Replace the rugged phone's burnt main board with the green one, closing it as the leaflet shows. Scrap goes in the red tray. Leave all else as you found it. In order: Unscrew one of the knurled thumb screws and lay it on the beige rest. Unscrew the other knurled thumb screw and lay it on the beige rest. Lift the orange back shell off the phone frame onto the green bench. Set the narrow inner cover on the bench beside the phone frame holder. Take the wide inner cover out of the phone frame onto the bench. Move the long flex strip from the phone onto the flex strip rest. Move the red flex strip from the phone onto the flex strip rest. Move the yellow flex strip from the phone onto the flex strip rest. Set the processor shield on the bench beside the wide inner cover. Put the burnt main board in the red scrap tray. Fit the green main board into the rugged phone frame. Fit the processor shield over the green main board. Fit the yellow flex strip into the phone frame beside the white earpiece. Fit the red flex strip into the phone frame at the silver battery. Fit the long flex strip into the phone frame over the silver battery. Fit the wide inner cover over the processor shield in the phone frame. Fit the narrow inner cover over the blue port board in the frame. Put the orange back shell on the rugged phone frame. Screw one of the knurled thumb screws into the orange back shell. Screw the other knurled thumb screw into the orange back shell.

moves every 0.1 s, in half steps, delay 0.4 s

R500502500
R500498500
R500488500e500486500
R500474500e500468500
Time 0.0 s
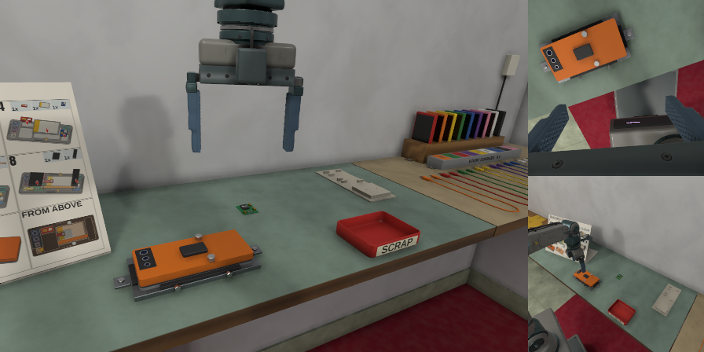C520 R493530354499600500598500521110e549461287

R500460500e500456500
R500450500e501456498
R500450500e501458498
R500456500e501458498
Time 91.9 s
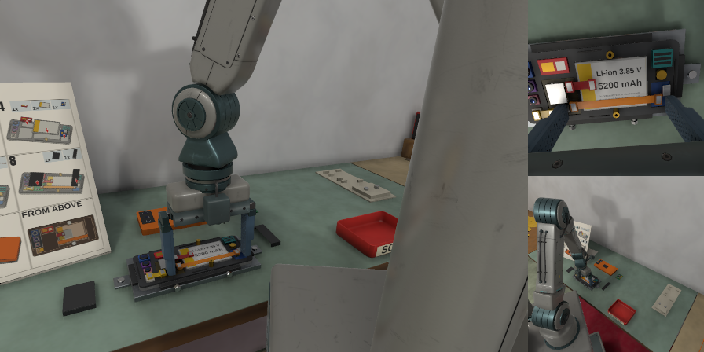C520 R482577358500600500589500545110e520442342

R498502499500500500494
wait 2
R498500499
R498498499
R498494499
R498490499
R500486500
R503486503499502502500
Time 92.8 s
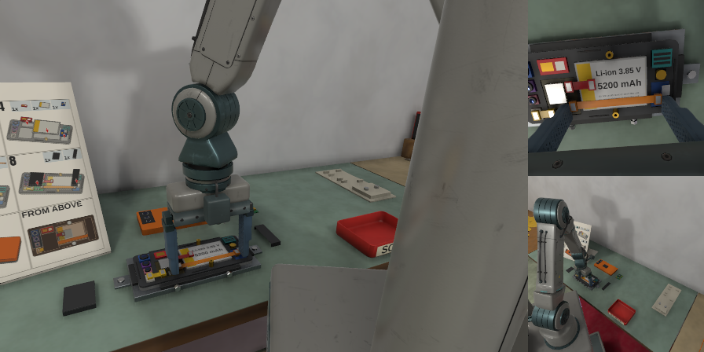C520 R482577358501600500589499545101e520442342

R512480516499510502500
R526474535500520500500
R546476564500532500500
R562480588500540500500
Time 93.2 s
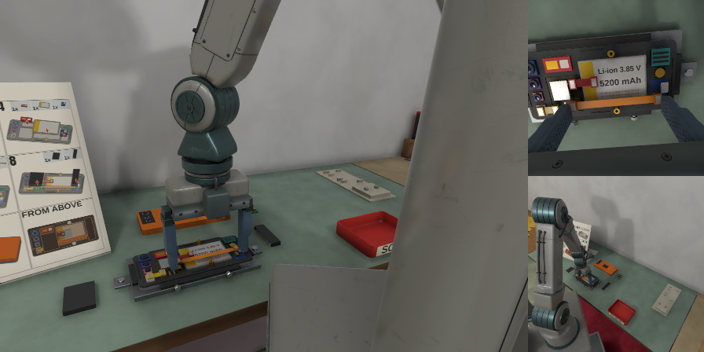C520 R482574358500600500589500545101e522440340

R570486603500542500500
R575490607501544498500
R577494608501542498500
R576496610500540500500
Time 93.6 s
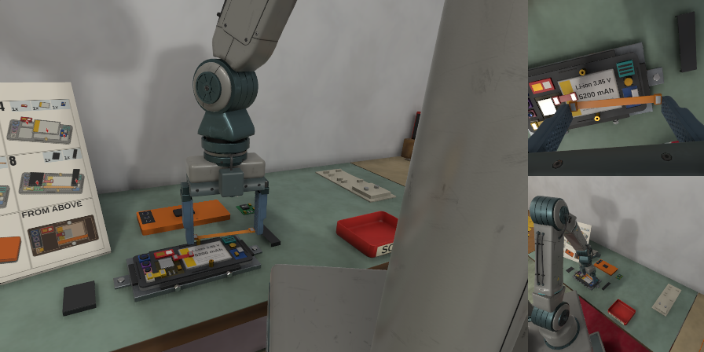C520 R490569371500600500597500525101e530438342

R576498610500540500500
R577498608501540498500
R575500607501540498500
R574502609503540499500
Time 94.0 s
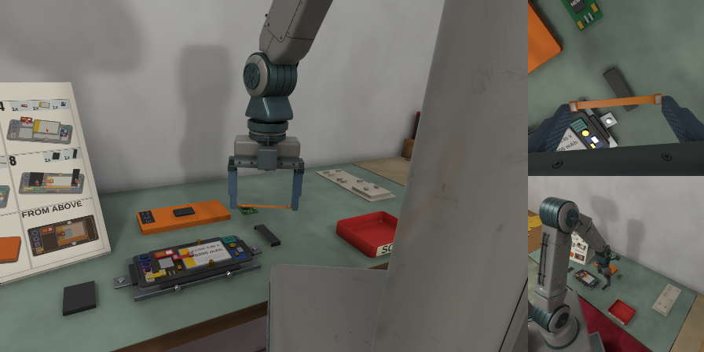C520 R506566394500600500600500495101e536439350

R576504610502538501500
R577504608500538500500
R575506607500538500500
R574508609503538499500
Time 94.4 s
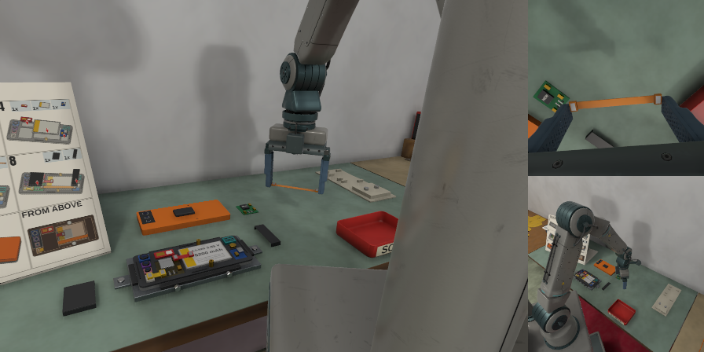C520 R521566417500600500594500466101e540444361

R574510609503540499500
R574512609501540498500
R574516609501538498500
R571518606503538499500
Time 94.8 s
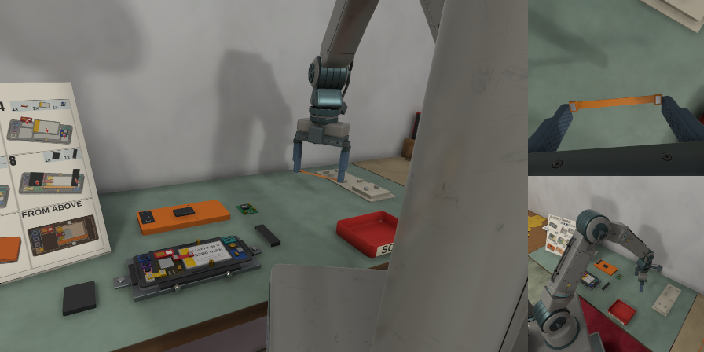C520 R537567440500600499581500441101e543453374

R566522597502536501500
R558526582502532501500
R540530559503522499500
R523528536503510499500
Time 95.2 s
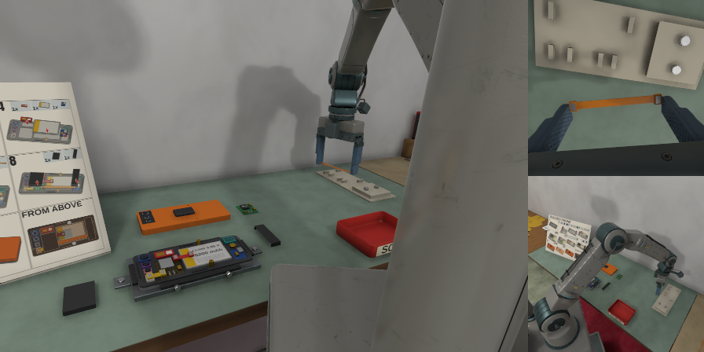C520 R553569463500600499560499420101e548467389

R510516517
hold
R498502499500500500500
hold
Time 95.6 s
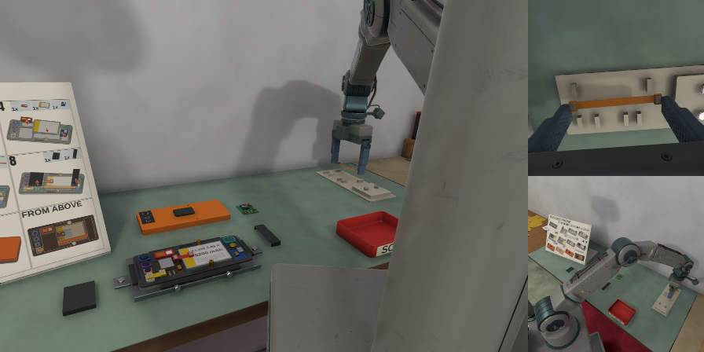C520 R562575477500600500546500411101e553481398

hold
R498504504
R495508507
R496512505
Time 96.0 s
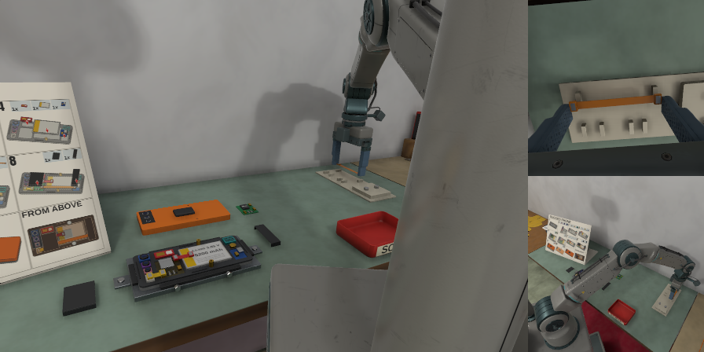C520 R562575478500600500546500411101e553482398

R497514501
R500512500
R500510500
R500508500
